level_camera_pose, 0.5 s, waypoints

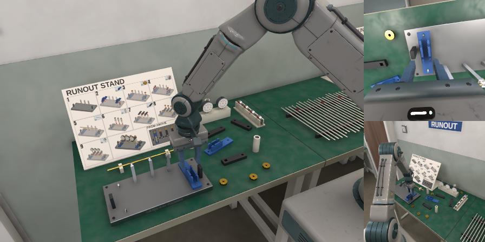R -8 589 656, 0 100 1, -94 0 -34, 42. Base. Camera 668, -3 55 84, 100 6 0
R498647414500600501406500466042 B500500500

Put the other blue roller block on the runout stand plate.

R513642436499600501405499532042
